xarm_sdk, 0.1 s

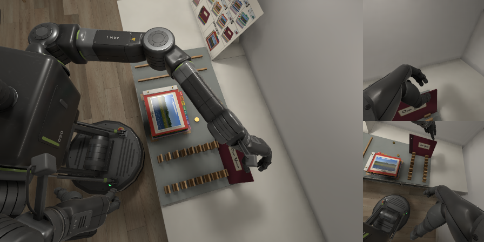R 251 -191 1104, -43 22 -88, 90 -1 -44, 96, tips 15 -12 123, 23 106 124, 6 106 125, -10 40 66, -22 39 60. L 710 -82 1000, 21 -52 -83, -94 -33 -3, 25, tips 15 -27 124, 24 -67 125, 6 -67 126, -10 -40 66, -21 -39 59. Base. Camera 426 -155 1592, 6 33 -94, 99 8 9
right.set_servo_cartesian([251.5, -190.7, 1103.6, -153.4, -11.1, 83.6])
right.set_gripper_position(850)
right.move_thumb(15.1, -12.3, 123.0)
right.move_index(23.3, 105.6, 124.3)
right.move_middle(5.9, 106.3, 125.3)
right.move_ring(-9.8, 40.4, 66.0)
right.move_little(-21.5, 38.6, 60.1)
left.set_servo_cartesian([710.2, -81.9, 1000.2, -177.8, -33.8, -71.8])
left.set_gripper_position(224)
left.move_thumb(14.9, -26.8, 124.4)
left.move_index(24.1, -66.8, 125.1)
left.move_middle(5.9, -67.3, 125.6)
left.move_ring(-9.8, -39.9, 66.2)
left.move_little(-21.3, -39.2, 59.3)
base.move(0.0, 0.0, 0.0)

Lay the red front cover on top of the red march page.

right.set_servo_cartesian([251.4, -190.2, 1103.8, -153.5, -11.1, 83.6])
right.move_thumb(14.9, -12.0, 123.1)
right.move_middle(5.4, 106.3, 125.3)
right.move_ring(-9.9, 40.4, 66.5)
right.move_little(-20.9, 38.4, 60.4)
left.set_servo_cartesian([710.7, -83.4, 997.0, -177.7, -33.8, -71.9])
left.set_gripper_position(225)
left.move_thumb(15.0, -26.6, 124.4)
left.move_index(24.1, -67.0, 125.0)
left.move_ring(-9.8, -39.9, 66.3)
left.move_little(-21.1, -39.3, 59.3)
